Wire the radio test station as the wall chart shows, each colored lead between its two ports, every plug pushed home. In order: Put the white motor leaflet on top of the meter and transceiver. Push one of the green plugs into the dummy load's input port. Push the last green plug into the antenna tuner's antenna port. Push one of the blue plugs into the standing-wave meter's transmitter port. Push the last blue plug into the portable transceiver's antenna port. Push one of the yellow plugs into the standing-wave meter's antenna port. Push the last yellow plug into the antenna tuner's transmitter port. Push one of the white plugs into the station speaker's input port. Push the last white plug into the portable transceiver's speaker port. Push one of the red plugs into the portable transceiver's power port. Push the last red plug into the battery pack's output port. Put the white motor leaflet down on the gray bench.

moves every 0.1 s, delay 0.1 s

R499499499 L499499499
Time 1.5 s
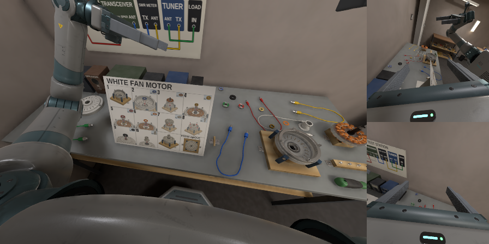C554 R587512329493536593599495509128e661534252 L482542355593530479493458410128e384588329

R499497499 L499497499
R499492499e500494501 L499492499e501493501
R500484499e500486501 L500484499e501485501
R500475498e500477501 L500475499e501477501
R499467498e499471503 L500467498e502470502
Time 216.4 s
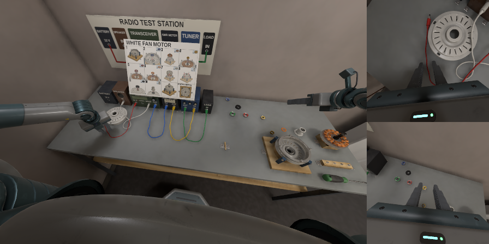C554 R637611362498575566600500502037e664545237 L378664354483596522579500562030e340556286

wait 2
L500500499
L500501499
L500502499
hold
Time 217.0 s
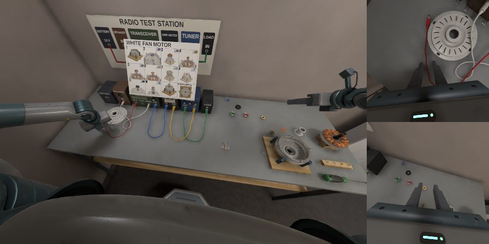C554 R637611362498575566600500502037e664545237 L378665354483596522579500562030e340556286

L500499499
L500499500
hold
hold
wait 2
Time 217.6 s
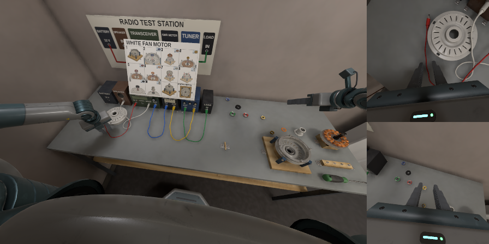C554 R637611362498575566600500502037e664545237 L378665354483596522579500562030e340556286

hold
hold
L500498499
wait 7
L499500498
hold
hold
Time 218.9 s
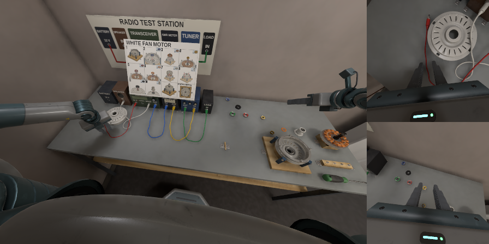C554 R637611362498575566600500502037e664545237 L378665354483596522579500562030e340556286

L500499499500500500497
hold
L500499499500500500497
hold
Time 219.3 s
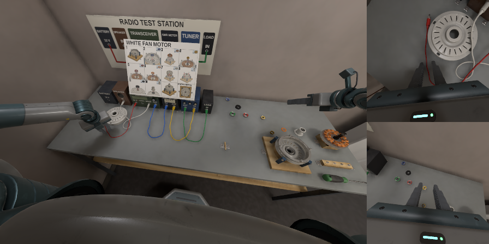C554 R637611362498575566600500502037e664545237 L378665354483596522579500562024e340556286

L500499499500500500497
hold
L500499499500500500497
hold
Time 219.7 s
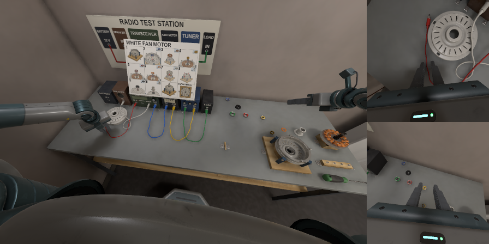C554 R637611362498575566600500502037e664545237 L378665354483596521579500562018e340556286

L500499500500500500497
hold
L500499499500500500497
hold
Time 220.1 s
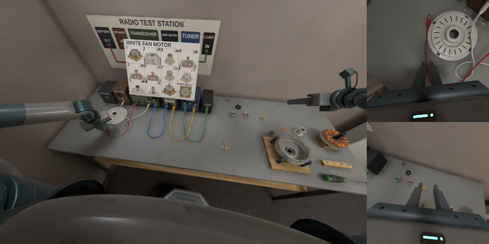C554 R637611362498575566600500502037e664545237 L378665354483596521579501562012e340556286

L500499499500500500497
hold
L500500499500500500497
hold
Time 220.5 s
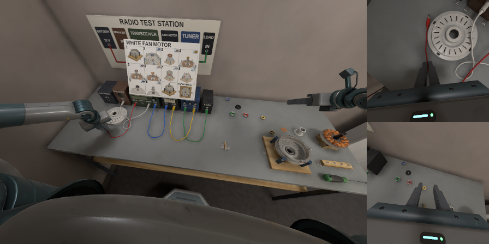C554 R637611362498575566600500502037e664545237 L378664354483596521579501562003e340556286

hold
hold
hold
hold
L503497491
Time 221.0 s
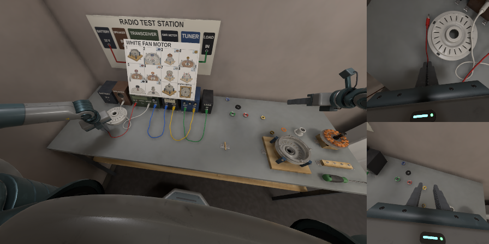C554 R637611362498575566600500502037e664545237 L378665354483596521579501562003e340556286

L506495483501501500500
L509494473501504500500
L511495467501507500500
L512497463501509500500
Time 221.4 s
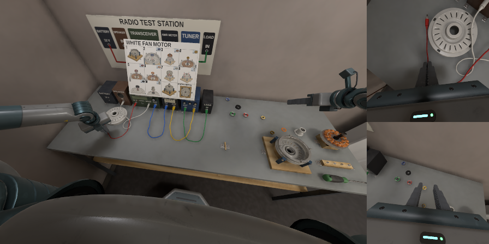C554 R637611361498575566600500502037e664545237 L379663349483596522580500560003e338556281

L513498461502511500500
L513499461502511501500
L513499461502511501500
L512499464501510500500
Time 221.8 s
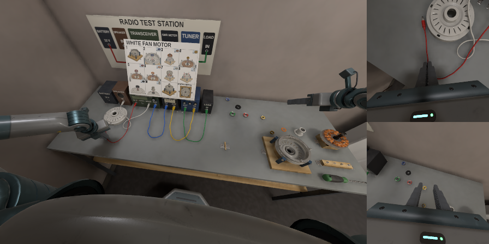C554 R637611362498575566600500502037e664545237 L383663337485595526586500551003e336556273

L511499468501509500500
L508499477
hold
hold
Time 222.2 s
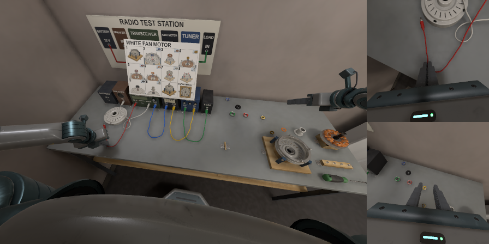C554 R637611362498575566600500502037e664545237 L386663329487595528590500543003e335556268

hold
hold
hold
L507500496500504500500
L513501493500507500500
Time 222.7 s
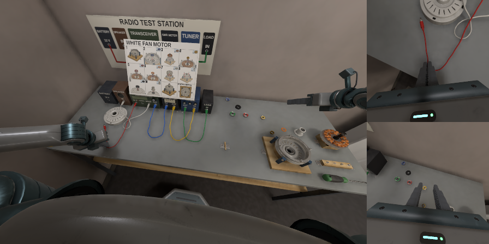C554 R637611362498575566600500502037e664545237 L387663328487595528590500543003e335556268

L519501491500509500500
L519501491500509500500
L514500493500507500500
hold
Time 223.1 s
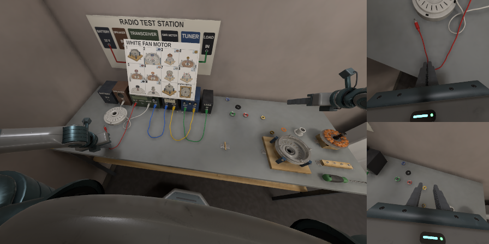C554 R637611362498575566600500502037e664545237 L392663326489595529594500535003e335556270

hold
L501500499
hold
hold
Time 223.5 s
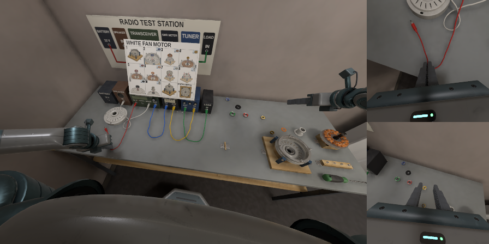C554 R637611362498575566600500502037e664545237 L393664325490595529595500532003e335556271

hold
L500499499
L500499499500500500534
hold
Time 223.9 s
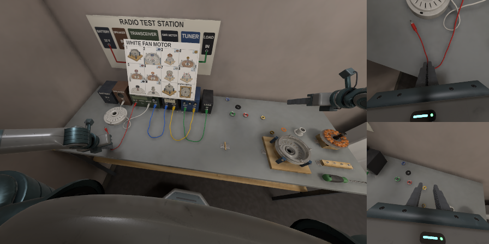C554 R637611362498575566600500502037e664545237 L393664325490595529595500532003e335556271

hold
hold
hold
hold
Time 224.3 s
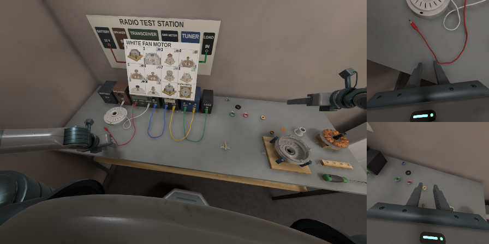C554 R637611362498575566600500502037e664545237 L393664325490595529595500532037e335556271

L499499500
L496496506502498501500
L492491514505495502500
L486485524508490503500
L482480533511487505500
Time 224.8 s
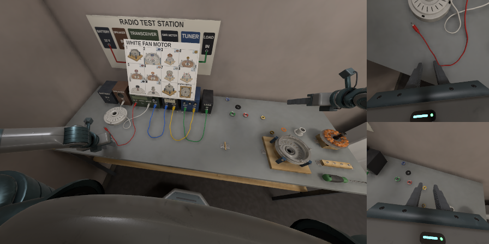C554 R637611362498575566600500502037e664545237 L391662328488594532593500536037e335556271

L478476539512485506500
L477475541513484507500
L479477537512486506500
L482480530510488505500
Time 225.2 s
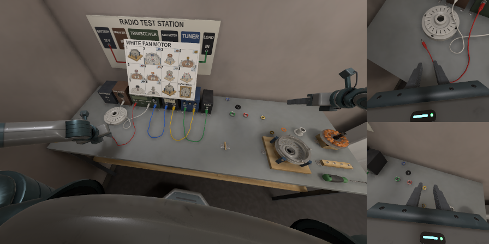C554 R637611362498575566600500502037e664545237 L385655340476588541586500550037e336556274

L488486519507492504500
hold
hold
hold
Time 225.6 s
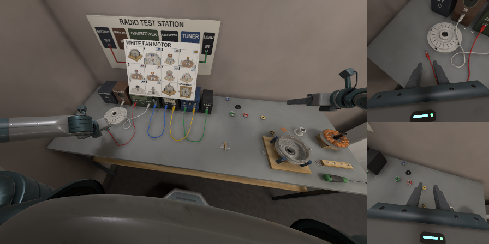C554 R637611362498575566600500502037e664545237 L382652345470585544583500556037e337556277

hold
L496502505500496500500
L492505511500492500500
L487509519500486500500
L484513525500483500500
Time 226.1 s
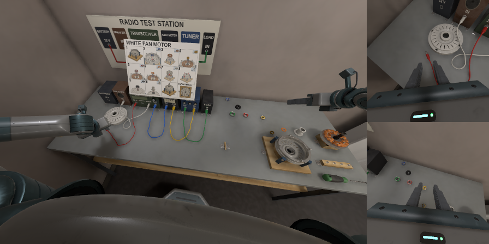C554 R637611362498575566600500502037e664545237 L381652347468585542580500560037e338557280

L483519525500482500500
L485524522500484500500
L490526514500489500500
L495525506e511507522
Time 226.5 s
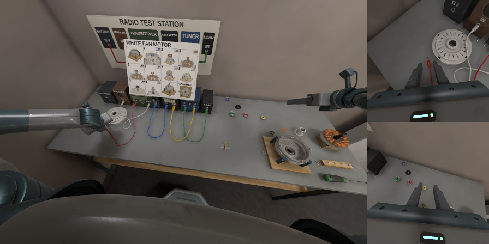C554 R637611362498575566600500502037e664545237 L376658355461585536568500573037e342559289

L498517502
hold
L499503499
hold
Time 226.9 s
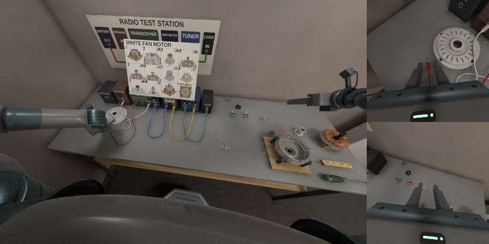C554 R637611361498575566600500502037e664545237 L375664356460585534565500576037e343560292

L500500499
hold
L500500499500500500463
hold
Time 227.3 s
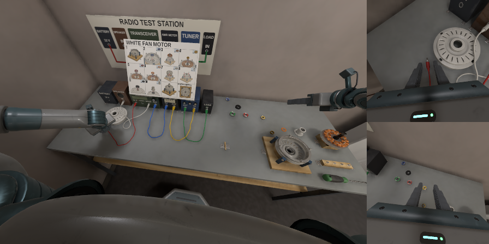C554 R637611362498575566600500502037e664545237 L375664356460585535565500576028e343560292

hold
hold
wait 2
L498488502500502500500
L497476505500504500500
